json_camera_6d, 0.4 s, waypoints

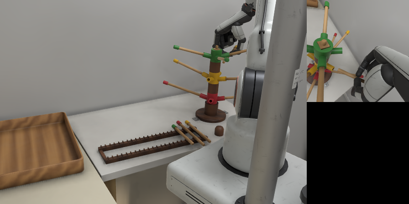R 319 -191 1417, 9 95 31, -83 -10 55, 0, tips 25 53 155, 26 78 157, 10 64 89, -15 60 80, -31 59 73. Base. Camera 617, 2 -92 -40
{"arm": {"position": [0.319, -0.191, 1.417], "rotation": [-0.549, 0.310, -0.776, -0.831, -0.099, 0.548], "gripper": 0.000, "thumb": [0.025, 0.053, 0.155], "index": [0.026, 0.078, 0.157], "middle": [0.010, 0.064, 0.089], "ring": [-0.015, 0.060, 0.080], "little": [-0.031, 0.059, 0.073]}, "base": [0.000, 0.000, 0.000]}

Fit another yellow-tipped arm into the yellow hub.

{"arm": {"position": [0.318, -0.168, 1.434], "rotation": [-0.579, 0.382, -0.721, -0.812, -0.194, 0.550], "gripper": 0.000, "thumb": [0.025, 0.062, 0.151], "index": [0.028, 0.069, 0.152], "middle": [0.009, 0.064, 0.090], "ring": [-0.015, 0.060, 0.080], "little": [-0.031, 0.059, 0.074]}, "base": [0.000, 0.000, 0.000]}
